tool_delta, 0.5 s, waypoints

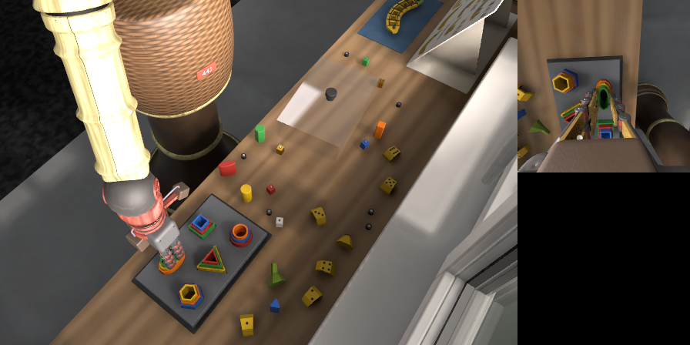R -211 848 317, 0 100 0, -80 0 61, 23. Base. Camera 1684, -2 85 52, 100 2 0

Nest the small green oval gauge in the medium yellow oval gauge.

R500500507500500500477
